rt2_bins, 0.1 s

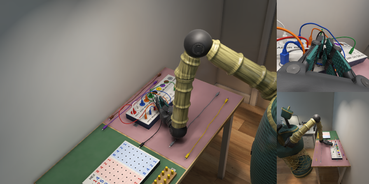R 721 -211 79, 72 -70 -1, -70 -72 0, 10. Base. Camera 189 974 1270, 37 -67 -65, -90 -42 -9

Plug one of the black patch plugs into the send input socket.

0 128 128 130 128 127 128 255 128 128 128
